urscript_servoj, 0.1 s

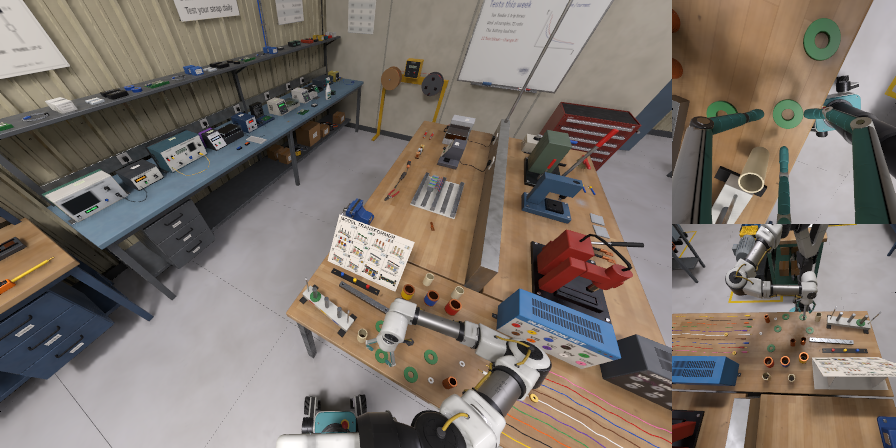R joints 61 64 -83 127 -113 82 104, 316 -209 52, 0 0 -100, -77 64 0, 70, tips 0 -41 200, 36 20 199, -36 21 199. Torso joints 491. Base. Camera 55 -12 1137, 68 -1 -73, -2 -100 -1
servoj([1.0566, 1.1215, -1.4566, 2.2244, -1.9693, 1.4291, 1.8159])
rq_move(153)
set_thumb([0.000, -0.041, 0.200])
set_index([0.036, 0.020, 0.199])
set_middle([-0.036, 0.021, 0.199])
set_torso([0.491])
set_base([0.000, 0.000, 0.0000])

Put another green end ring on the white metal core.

servoj([1.0324, 1.1423, -1.4703, 2.2271, -1.9982, 1.4045, 1.8039])
rq_move(154)
set_thumb([0.000, -0.042, 0.200])
set_index([0.036, 0.020, 0.200])
set_middle([-0.036, 0.020, 0.200])
set_base([0.000, 0.000, -0.0002])
